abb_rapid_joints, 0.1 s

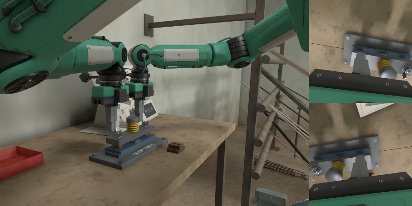R joints 62 18 -78 81 -116 87 -132, 617 -27 92, 0 3 -100, 21 -98 -3, 0. L joints 57 26 -72 91 60 -94 71, 588 110 91, 0 3 -100, 20 -98 -3, 0. Torso joints 754. Base. Camera 41 507 274, 68 -72 -16, -73 -69 1
T_ROB_R: MoveAbsJ [62.5,17.7,-77.8,81.0,-115.6,87.1,-131.6], vmax, fine, tool0;
T_ROB_R: g_MoveTo 0.0;
T_ROB_L: MoveAbsJ [56.9,26.0,-71.9,90.9,59.6,-93.8,71.4], vmax, fine, tool0;
T_ROB_L: g_MoveTo 0.0;
Set_torso [753.8];
Set_base [0.0,0.0,0.0];

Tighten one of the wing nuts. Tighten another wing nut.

T_ROB_R: MoveAbsJ [64.2,16.8,-78.0,82.2,-115.2,90.0,-129.7], vmax, fine, tool0;
T_ROB_L: MoveAbsJ [57.1,28.1,-70.3,94.4,60.8,-94.4,72.1], vmax, fine, tool0;
Set_base [0.4,-1.2,-0.2];
